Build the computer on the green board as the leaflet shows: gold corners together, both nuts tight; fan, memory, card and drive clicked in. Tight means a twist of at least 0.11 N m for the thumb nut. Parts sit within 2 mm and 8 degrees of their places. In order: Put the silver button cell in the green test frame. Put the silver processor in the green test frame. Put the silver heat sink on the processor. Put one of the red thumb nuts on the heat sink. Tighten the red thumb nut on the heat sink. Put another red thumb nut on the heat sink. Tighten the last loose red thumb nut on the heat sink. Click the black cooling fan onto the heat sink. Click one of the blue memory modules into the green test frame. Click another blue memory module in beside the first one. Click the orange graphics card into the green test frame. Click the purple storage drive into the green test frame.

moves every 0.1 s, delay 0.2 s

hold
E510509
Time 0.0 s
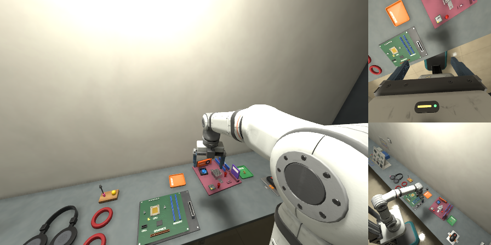C525 R527608359500600499600499493110e537522271 E504525

E534530
E562555
E578569
E572563
hold
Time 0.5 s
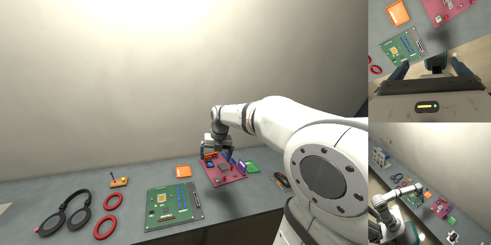C530 R540606356500600499598499483110e541520267 E510530

hold
hold
hold
hold
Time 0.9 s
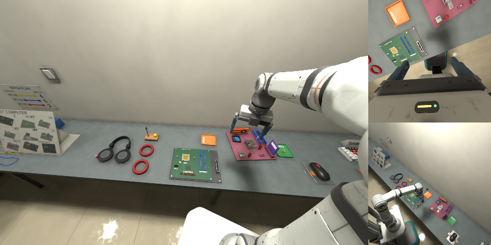C542 R570601344500600499591499459110e549515258 E524543

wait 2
R504503501500502500460
R510508503500505500460
R519516507500510500460
R528523510500515500460
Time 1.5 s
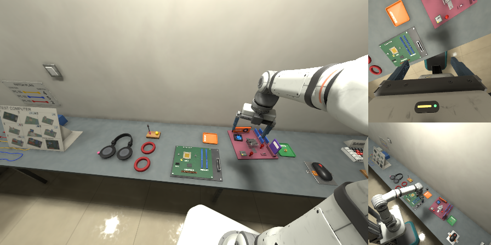C542 R571602344500600499590499457102e550515259 E524543

R538531514500520500460
R546537516500524500460
R550541517500526500460
R551542517500526500460
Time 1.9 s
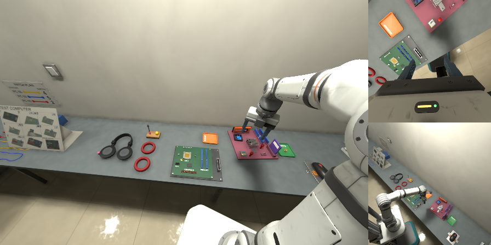C542 R584612349500600499578500438066e556518271 E524543

R551542518501527499461
R551542518501527499500
R550542517501527499500
R550542517500526499500
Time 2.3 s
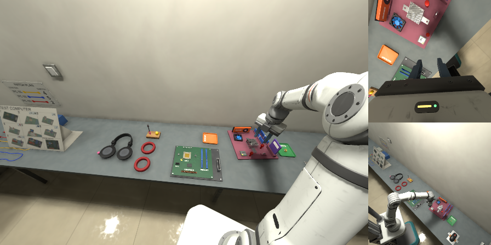C542 R601627355499600499555500416034e565523283 E524543

R546541516500524499500
R541541515500521499500
R532539511501517500500
R524537508501513500500
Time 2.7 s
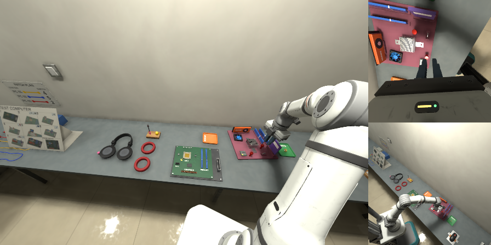C542 R621644361500600499521499402013e579534296 E524543

R514529505501508499500
R507520503500504499500
R501509501
R500503500
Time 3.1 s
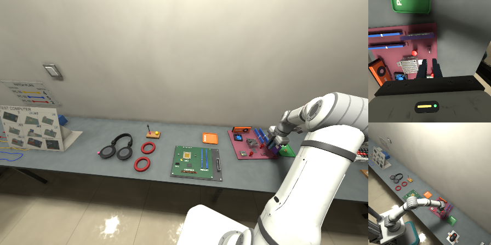C542 R632659365500600500502500400013e589545305 E524543

R500500500
hold
hold
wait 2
R500504500
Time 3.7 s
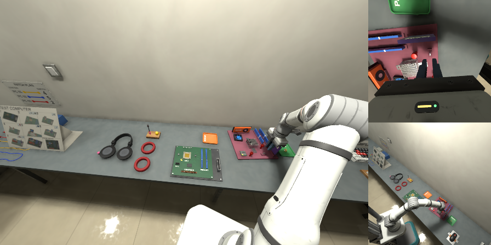C542 R632661365500600499501499400013e589546305 E524543

R500509500
R500519499
R501525499
R501528498
R501525499
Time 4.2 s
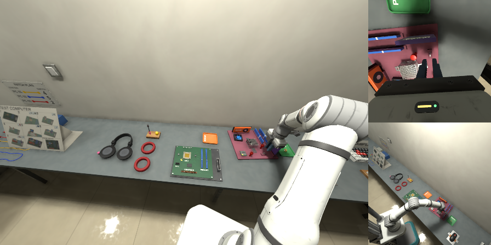C542 R632666365500600499501499400013e591549308 E524543

R500520499
R500513500
R500507500
hold
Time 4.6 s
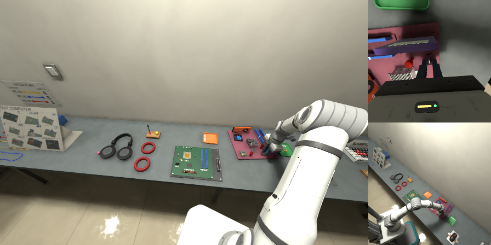C542 R632676365500600499501499400013e593553310 E524543

hold
R500499500500500500486
hold
hold
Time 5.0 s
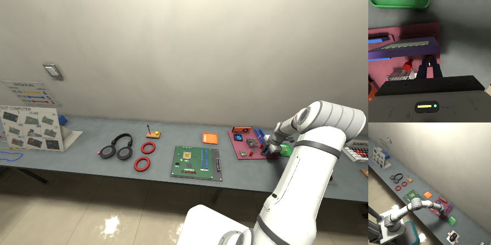C542 R632677365500600499501499400013e593554311 E524543

hold
hold
hold
R500493500
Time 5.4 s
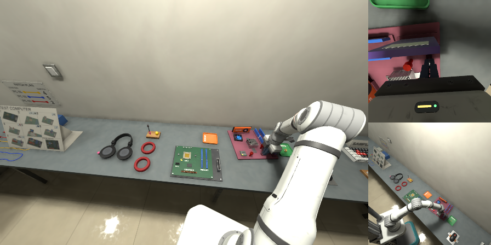C542 R632677365500600499501499400002e593554311 E524543

R498485499
R490474498
R478468497
R462469496
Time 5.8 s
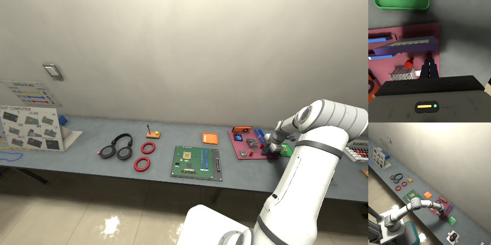C542 R631672364500600499501499400002e591550309 E524543

R447477494500501500500
R438487492
R435493492500502501500
R434497492
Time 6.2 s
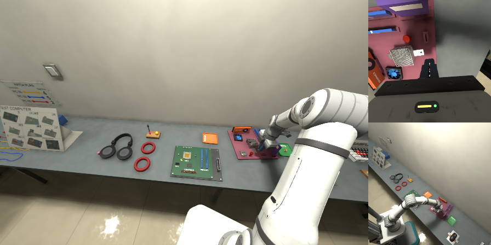C542 R615662363501600500500500400002e582541305 E524543

R434498492500502501500
R434499492
R434499492500501500500
R434499492500501501500
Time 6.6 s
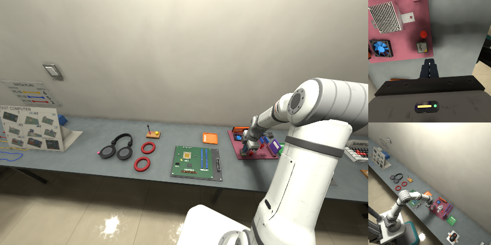C542 R589661359500600500498500400002e569534301 E524543

R434499492500502501500
R434499491
R434499492500501501500
R434499492500501501500
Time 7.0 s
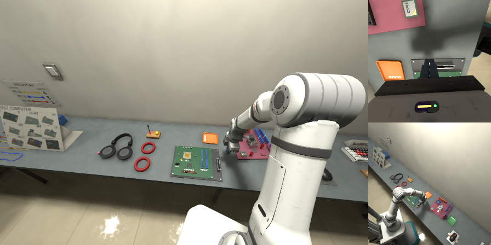C542 R562661356501600500496500400002e555530299 E524543

R434499492500502501500
R434499492
R434499492500502501500
R434499492
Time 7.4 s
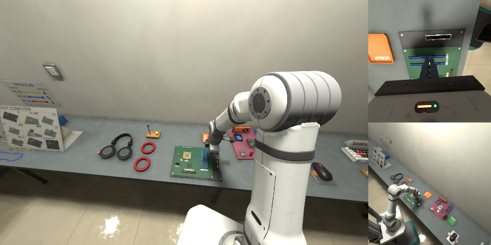C542 R536660353501600500494500400002e543528296 E524543

R434500492500501501500
R435502492500501501500
R438505493500502501500
R447512494
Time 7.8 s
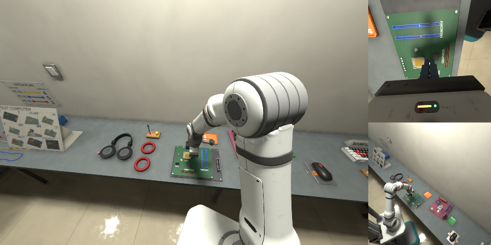C542 R510660350500600500492500400002e531529295 E524543

R458517496
R475519498
R489516500
R497509500
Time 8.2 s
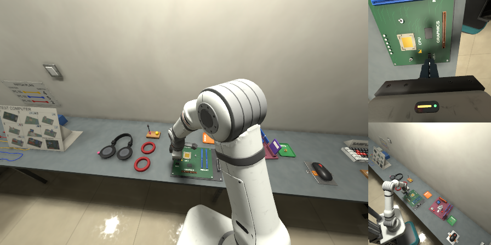C542 R490665347500600500491500400002e519533296 E524543

hold
R500500500
hold
hold
hold
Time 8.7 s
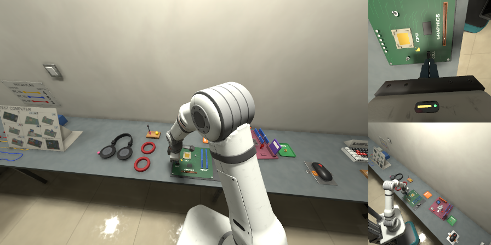C542 R488669347500600500491500400002e516535299 E524543

hold
R501503501
R502507501500501500500
R502510502499501500500
R502510501
R501509501
